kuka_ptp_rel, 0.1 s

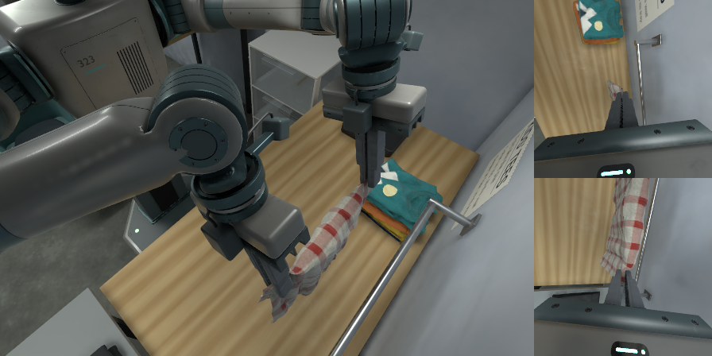R joints 106 23 -83 77 -95 94 -37, 759 -128 1204, 35 0 -94, 94 1 35, 9. L joints 101 19 -72 72 78 -103 -38, 762 109 1205, 31 0 -95, 95 1 31, 3. Torso joints 711. Base. Camera 823 -219 1608, -39 42 -82, 74 67 0

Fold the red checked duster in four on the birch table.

R: PTP_REL {A1 0.39, A2 0.42, A3 -0.53, A4 0.83, A5 1.57, A6 0.44, A7 -0.17}
R: GRIP(1.3)
L: PTP_REL {A1 0.98, A2 0.76, A3 -1.76, A4 2.19, A5 2.20, A6 0.28, A7 2.66}
L: GRIP(0.0)
